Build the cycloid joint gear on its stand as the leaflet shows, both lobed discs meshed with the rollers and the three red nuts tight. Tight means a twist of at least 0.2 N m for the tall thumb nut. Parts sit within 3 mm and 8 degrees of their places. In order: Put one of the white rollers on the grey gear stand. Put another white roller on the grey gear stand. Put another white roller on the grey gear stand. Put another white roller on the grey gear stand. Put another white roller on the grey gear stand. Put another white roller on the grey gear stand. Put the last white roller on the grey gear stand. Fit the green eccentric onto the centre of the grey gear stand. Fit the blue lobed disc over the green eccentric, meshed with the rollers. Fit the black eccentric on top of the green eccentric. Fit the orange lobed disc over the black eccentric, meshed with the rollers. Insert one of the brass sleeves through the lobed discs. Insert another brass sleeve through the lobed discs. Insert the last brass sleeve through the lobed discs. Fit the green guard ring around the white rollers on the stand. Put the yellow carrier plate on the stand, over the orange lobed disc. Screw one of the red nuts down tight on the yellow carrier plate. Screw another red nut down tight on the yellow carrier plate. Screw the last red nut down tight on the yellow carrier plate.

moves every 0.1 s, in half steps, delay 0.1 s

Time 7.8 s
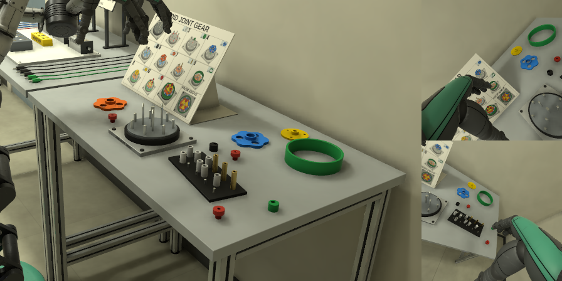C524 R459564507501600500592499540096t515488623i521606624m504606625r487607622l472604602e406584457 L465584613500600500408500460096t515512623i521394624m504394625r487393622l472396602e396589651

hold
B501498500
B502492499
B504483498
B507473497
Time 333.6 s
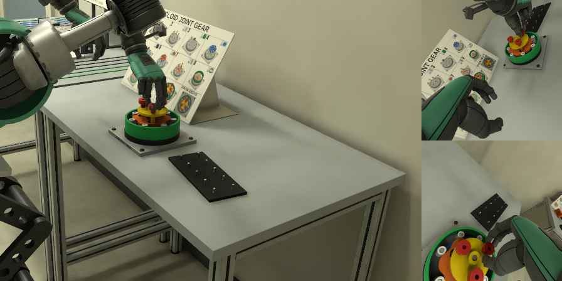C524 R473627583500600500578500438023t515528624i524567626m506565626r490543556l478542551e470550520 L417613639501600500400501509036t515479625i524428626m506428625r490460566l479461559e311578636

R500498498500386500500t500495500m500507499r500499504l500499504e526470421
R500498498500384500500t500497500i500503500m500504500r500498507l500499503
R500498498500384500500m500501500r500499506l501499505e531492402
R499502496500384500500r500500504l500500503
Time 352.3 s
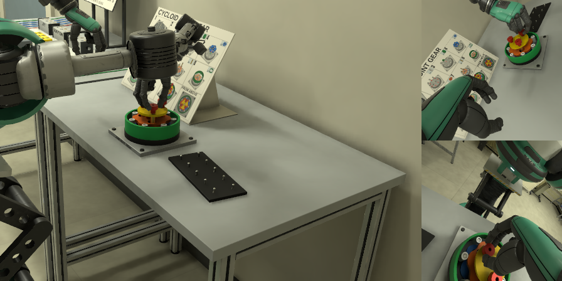C524 R473627583501600500411501455019t515530624i523563625m506563625r490540564l479539558e478575518 L417613639500600500400501509036t515479625i524428626m506428625r490460566l479461559e311578636

R500500500500516500500m500492497r500500497
R500500500500538500500r500500497l501501498
R500500498500568500500i499494498r500500497l500500498e523496444
R502500498500596500500t501513496r500500497l500500498
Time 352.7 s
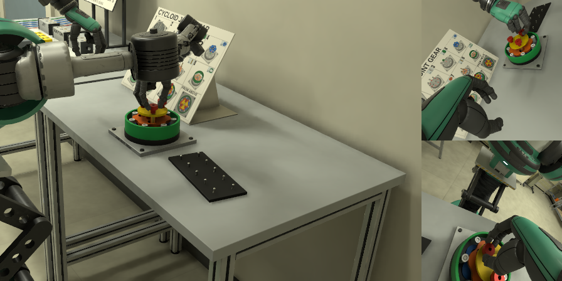C524 R473627583501600500402501478018t515530624i523563625m506563625r490540560l479540555e481575512 L417613639501600500400501509036t515479625i524428626m506428625r490460566l479461559e311578636

R502500498500612500500t502515496m500491497l500500498e531492392
R502500498500616500500t502517495i499493498r500501498l500501498
R502500498502616500500i499492498m500490496r500501498l500501498e515480390
R502500498502616500500
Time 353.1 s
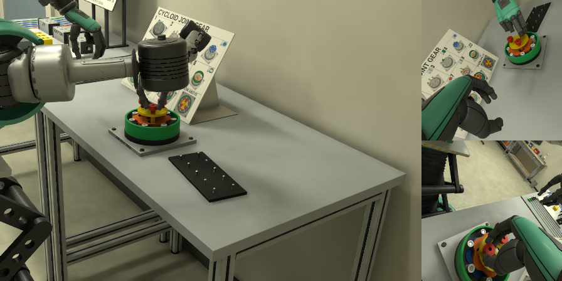C524 R473627583501600499416501554018t515530624i524563625m507564626r490541558l479541552e486573492 L417613639501600500400501509036t515479625i524428626m506428625r490460566l479461559e310578636

R499500496502610500500r500501499l500501499e496460414
R499500496502602500500m499489496l500501499e489442441
R500500498502594500500e481428460
R500500498502584500500r499501499
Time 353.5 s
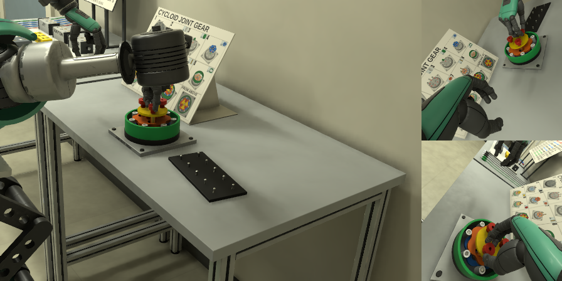C524 R473627583500600500473500596018t515531624i524563625m506564626r490542557l478542551e484562479 L417612639501600500400501509036t515479625i524428626m506428625r490460566l479461559e310577636

R499502496500578500500
R499500496498576500500e483452509
R500502498498580498500
R500500498500584498500
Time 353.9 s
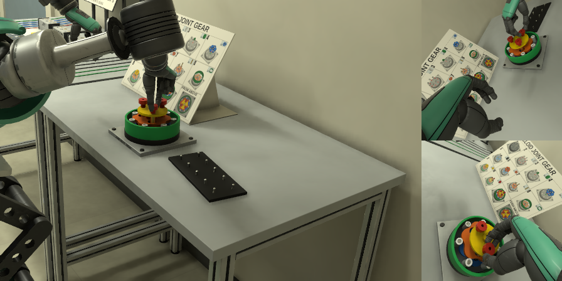C524 R473627583498600500527500596018t515531624i524563625m506564626r490542556l478542551e481552480 L417613639500600500400500509036t515479625i524428626m506428625r490460566l479461559e311578636

R500500498500592498500
R500500498500604498500
R500500498498612498500e479472595
R500500498498616498500
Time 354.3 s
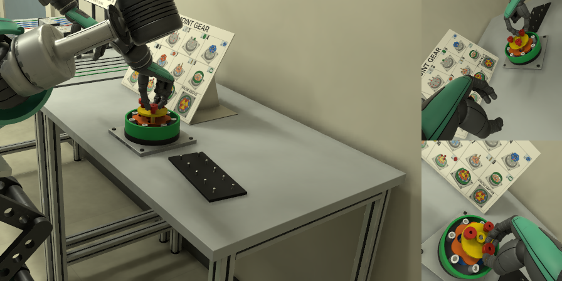C524 R473627583498600502583501556018t515531624i524563625m506563626r490542556l478542551e478547493 L417613639500600500400500509036t515479625i524428626m506428625r490460566l479461559e311578636

R500500498498616498500e467486609
R500500498498616498500
R500500498498616498500
R500500500498616500500e471524586
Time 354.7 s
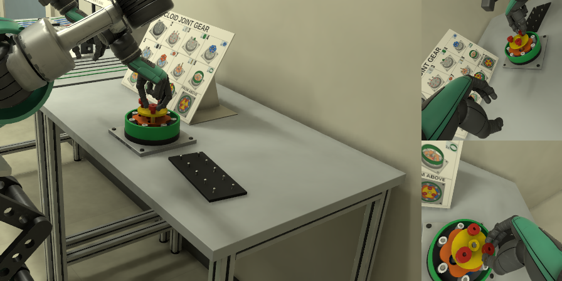C524 R473627583500600502598500478018t516530624i524563625m506563626r490542556l478542551e472547513 L417613639500600500400500509036t515479625i524428626m506428625r490460566l479461559e311578636

R500500500498614500500
R500500500500614500500
R500500498500594500500e487532543
R500500498500552500500
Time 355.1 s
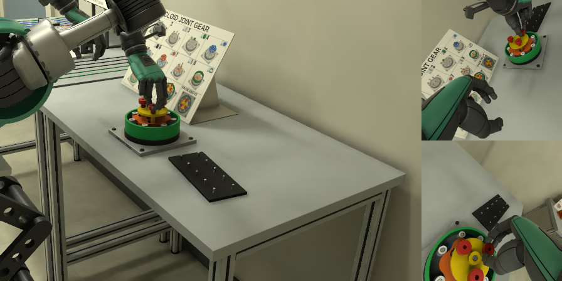C524 R473627583501600502555501416018t516530624i524563625m506563626r490542556l478542551e468553525 L417613639500600500400500509036t515479625i524428626m506428625r490460566l479461559e311578636

Rt499517495r500501500
hold
hold
R500500500t499510498i499496499m500495498
R500500500500492500500t500501500i500499500m500499500
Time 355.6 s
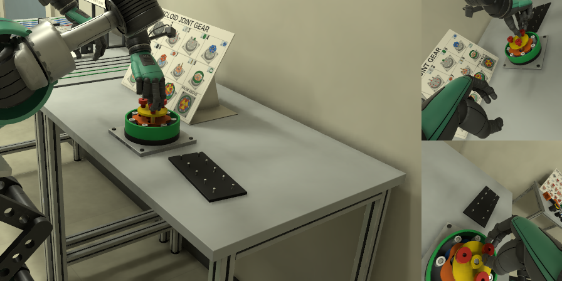C524 R473627583501600501548501413018t516530625i524562625m506562626r490543556l478542551e467554526 L417613639501600500400501509036t515479625i524428626m506428625r490460566l479461559e311578636

R500500500500476500500t500499500i500501500m500501500r500499500
R500500500500456500500t500499500i500502500m500502500
R500500500500426500500t500499500i500502500m500502500
R500498500500400500500t500498500i500503500m500503500e514466451
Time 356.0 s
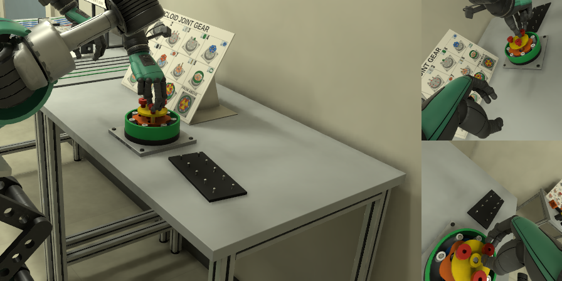C524 R473627583501600501566500425022t516527625i524565625m506565626r490542556l478542551e469552523 L417613639501600500400501509036t515479625i524428626m506428625r490460566l479461559e311578636

R498498500500388500500t499494500i500506500m500507500r500499502l500499501
R498498498500384500500m500506500r500499506l501498505e524470423
R498498498502384500500t499497500r500499506l500499504
R500498498502384500500r500499503l500499503e531490400
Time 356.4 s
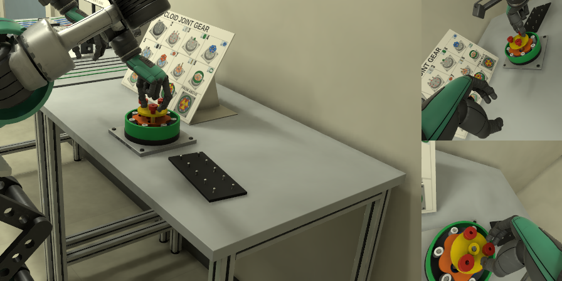C524 R473627584500600500600500494033t516522625i524570626m506571626r490541560l478540554e474546508 L417613639501600500400501509036t515479625i524428626m506428625r490460566l479461559e310578636

R499500496500386500500r500500502l500500502
R499500496500386500500r500500502e528516394
R502500498500388502500r500501503l501500502
R502500498502392502500r500500502e517526414
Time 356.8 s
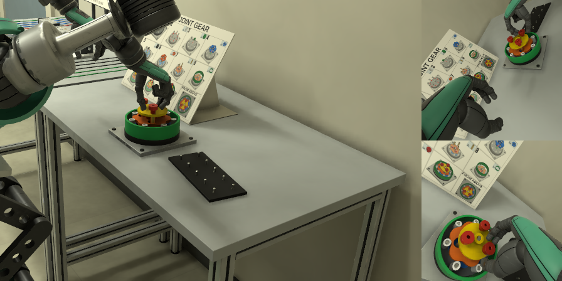C524 R472627583500600500573500568034t515522625i524571626m506572626r490541563l478540557e479548488 L417613639501600500400501509036t515479625i524428626m506428625r490460566l479461559e311578636

R502500498502404502500r500500502l500500502
R502498498502416502500
R502500500500422502500
R504498501500422502500
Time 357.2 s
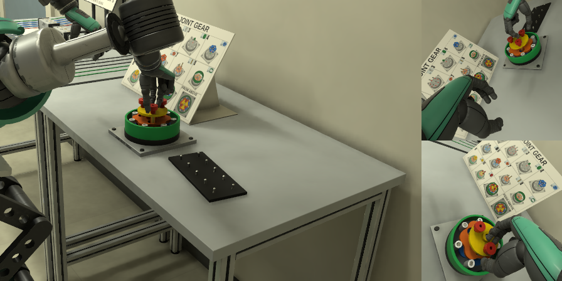C524 R472627583500600500516500599034t515522625i524571626m506572626r490541566l478540559e482554479 L417613638501600500400501509036t515479625i524428626m506428625r490460566l479461559e310578636

R504500501500424502500l501499501
R504500499500422502500
R504500497500412502500
R502500500500400502500
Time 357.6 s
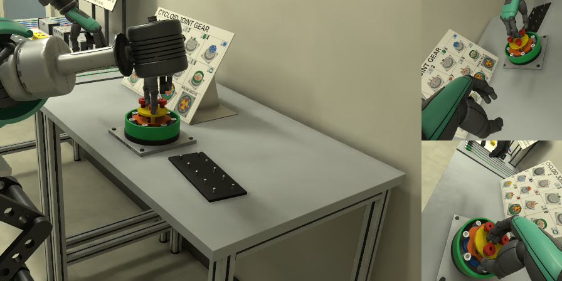C524 R473627583501600499462501593034t515522625i524571626m506572626r490541566l479539560e485566480 L417613638501600500400501509036t515479625i524428626m506428625r490460566l479461559e310578636

R502500500500390502500e506542578
R502500502500384502500
R500500502500384502500m500499500
R498502502498384500500e479518611
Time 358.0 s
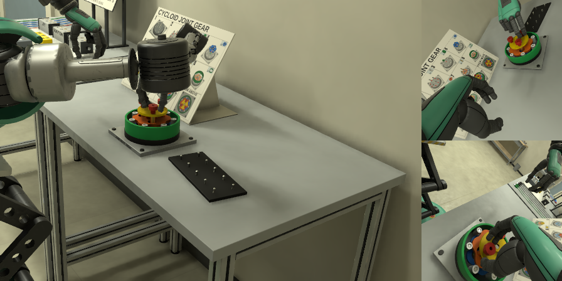C524 R473627583501600500408500540034t515522625i524571626m506571626r490541566l479539560e485574497 L417613638500600500400501509036t515479625i524428626m506428625r490460566l479461559e310578636

R500500502498384498500
R500500502498384498500e461498608
R500500502498416498500
R500498500498460498500
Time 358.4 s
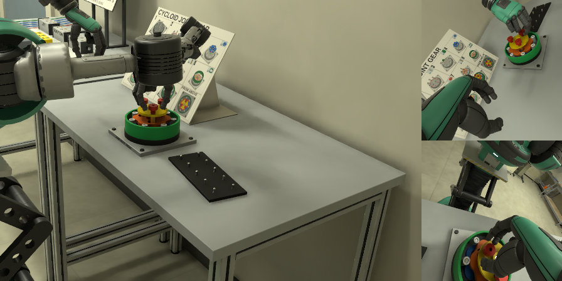C524 R473627583500600501407501463034t515522625i524571626m506571626r490541566l479539560e479575516 L417613639500600500400501509036t515479625i524428626m506428625r490460566l479461559e310578636

R502500498498490498500
hold
Rt500503500i500498500m500498500
Rt500507500i500494500m500494500
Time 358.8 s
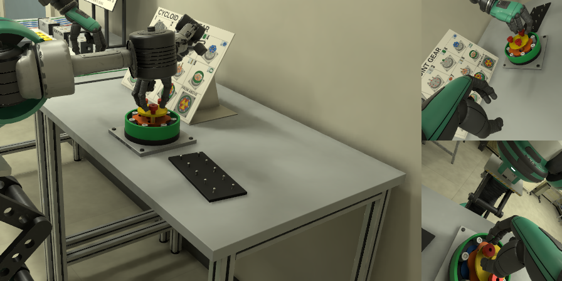C524 R474627583501600500411501454033t515522625i524571626m506570626r490541566l479539560e478575518 L417613638500600500400500509036t515479625i524428626m506428625r490460566l479461559e310578636

hold
Rt500507500i500494500m500494500
Rt500506499i500494499m500494499
Rt500501499i500494500m500499499
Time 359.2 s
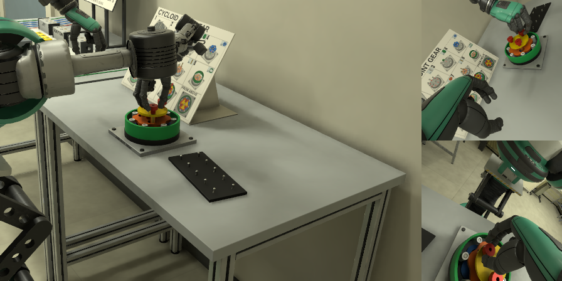C524 R474627583501600500411501454021t515529625i524564626m506565626r490541566l479539560e478575518 L417613639501600500400501509036t515479625i524428626m506428625r490460566l479461559e310578636

Ri500497500m500499499
Rt501513496i499496498m500493497r500500499l500500499
Rt502525492i498491496m499487495r500500497l500500497
Rt503528490i498489496m499486494l501500497
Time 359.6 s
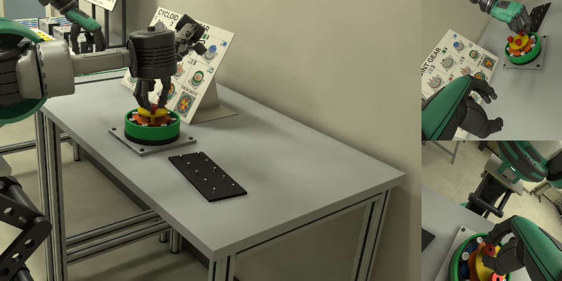C524 R474627583501600500411501454018t515530624i524562625m506564626r490541565l479539558e478575518 L417613639501600500400501509036t515479625i524428626m506428625r490460566l479461559e310578636

Rr500500497
R498498498500516500500m500486494r500500497l501501497
R498498498500538500500
R499500496500572500500t503526491r500500497l500500498e527496439
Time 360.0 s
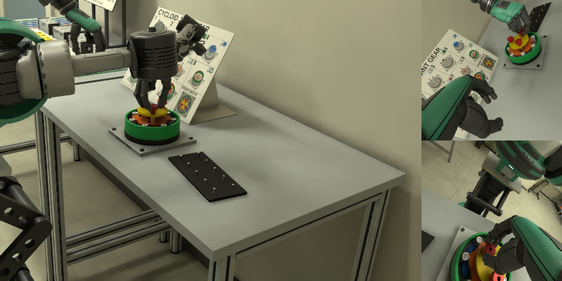C524 R474627583501600500406501465017t515531624i524561625m506564625r490541561l479540555e480575515 L417613639501600500400501509036t515479625i524428626m506428625r490460566l479461559e310578636

R499500496500602500500t503527490i497489496r500500497l500500498
R499500496500620500500t503528489i497488495m500485494l500500498e533490387
R500500498502624500500t504532487i497486495m500483493r500501497l500501498
R500500498502626500500t505535485i497484494m499481492e512474385
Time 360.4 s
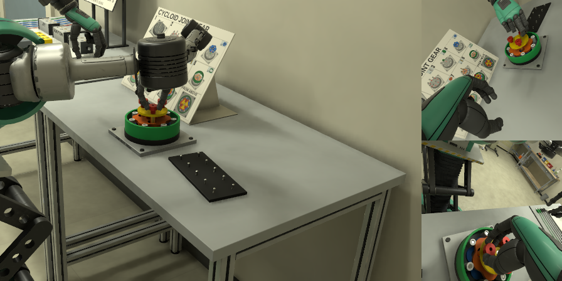C524 R473627583501600499408501540017t514531624i524561625m507564626r490541558l479540552e486573495 L417613638501600500400501509036t515479625i524428626m506428625r490460566l479461559e310578636

R500500498502626500500t505535484l500501499
R498500498502614500500m499481491r499501499l500501499
R498500500502598500500t505534485i497482493e486440450 Le500500502
R500500500502586500500e480424475
